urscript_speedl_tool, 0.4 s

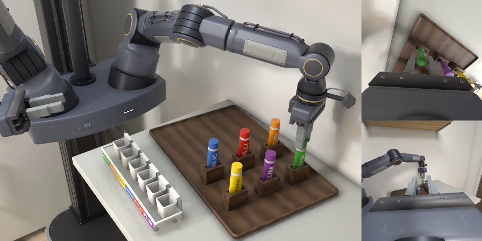R -270 465 778, 98 -15 15, 15 0 -99, 26. L 303 645 876, 0 100 0, -59 0 -81, 32. Base. Camera 782, -1 55 83, 100 2 0

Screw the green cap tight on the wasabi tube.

speedl(in_tool([0.000, 0.000, 0.000, 0.00, 0.00, 0.00]), a=5) # right
rq_move(196) # right
speedl(in_tool([0.000, 0.000, 0.000, 0.00, 0.00, 0.00]), a=5) # left
rq_move(205) # left
set_base([0.000, 0.000, 0.000])
